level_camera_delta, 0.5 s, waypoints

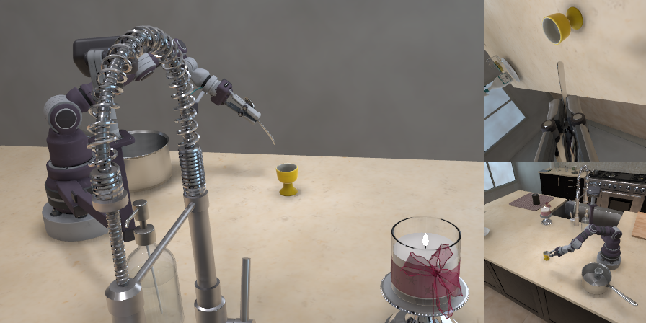R -22 515 1429, 75 61 -24, -50 77 41, 4. Camera 671, -4 40 91, 100 9 0

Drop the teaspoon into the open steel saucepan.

R422460517548541539496
